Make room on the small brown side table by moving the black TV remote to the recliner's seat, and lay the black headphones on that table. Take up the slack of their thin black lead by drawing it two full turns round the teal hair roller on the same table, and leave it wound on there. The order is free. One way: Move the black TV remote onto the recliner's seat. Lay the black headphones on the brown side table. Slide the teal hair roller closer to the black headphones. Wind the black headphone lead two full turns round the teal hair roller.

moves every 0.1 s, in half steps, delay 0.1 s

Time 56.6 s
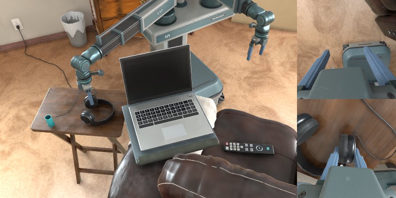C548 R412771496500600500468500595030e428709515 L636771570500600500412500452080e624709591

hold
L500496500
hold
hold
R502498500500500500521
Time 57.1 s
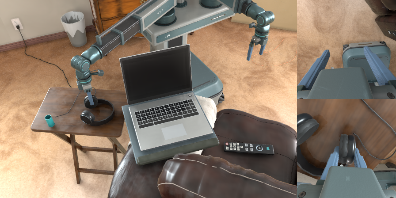C548 R412771496500600500468500595030e428708516 L636771570500600500412500452080e624708591

hold
hold
hold
hold
R500496502
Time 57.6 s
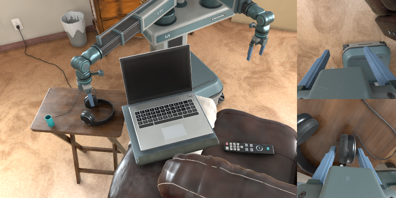C548 R412771496500600500468500595051e428708516 L636771570500600500412500452080e624708591

hold
hold
hold
R500490500e500494500 L500492500e500494500
R500476500e500480500 L500478500e500480500
R502460502e500464500 L500462502e500464500
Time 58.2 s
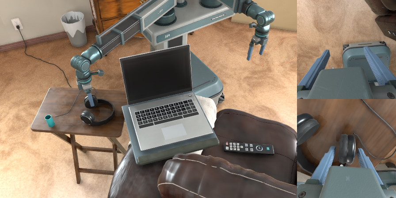C548 R411769496500600500468500595051e428706516 L636769570500600500412500452080e624706591

R502452502e502456500 L500452502e500456500
R502452502e500456500 L502454502e500456500
R500464500e500466500 L502464500e500466500
R500480500e500484500 Le500484500
Re500498500 L500496502
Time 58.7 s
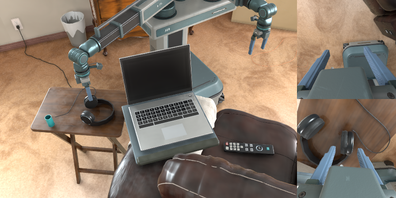C548 R412760496500600500468500595051e428697516 L636760570500600500412500452080e624697591

hold
hold
hold
R488498495500510500500
R473496485500524500500
R454496474500538500500
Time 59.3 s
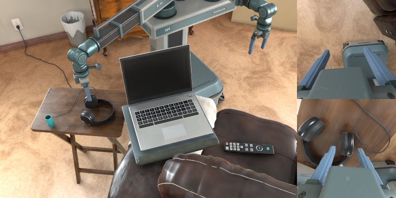C548 R409760494500600500476500597051e425697514 L636760570500600500412500452080e624697591

R441496466500550500500
R433496462500556500500
R433496462500556500500
R433496464500556500500
R433496464500556500500
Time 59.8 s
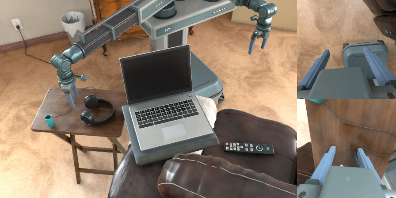C548 R391760484501600500526500597051e408697503 L636760570500600500412500452080e624697591

R433496462500556502500
R433496462500558502500
R433496462500558500500
R435496464500556500500
R441496466498550502500
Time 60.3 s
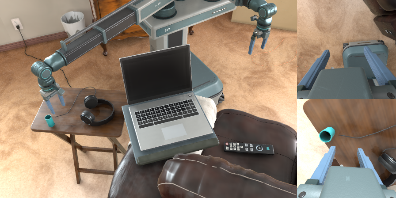C548 R373760474501600501572499570051e391697491 L636760570500600500412500452080e624697591

R449496471498544502500
R462494478500534500500
R475496488500522500500
R490494495500510500500
R498494500
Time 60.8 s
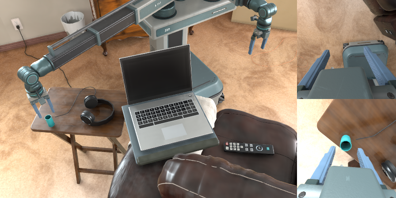C548 R363760469500600500588500548051e382697486 L636760570500600500412500452080e624697591

hold
hold
R502500500 L500502500
R502512500e502518500 L500516500e500518500
R500530502e502532500 L502532502e500532500
R500544502e500542502 L502546502e500542500
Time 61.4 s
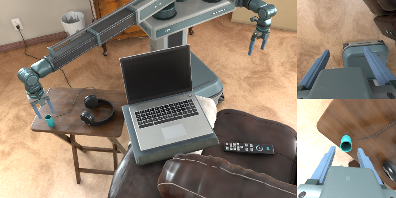C548 R364764469500600500588500548051e382701486 L636764570500600500412500452080e624701591

R500546502e500546500 L500548502e500546500
R502540500e502544500 L500544500e500544500
R502528502e502532500 L500530500e500532500
hold
R500496502 L502498502
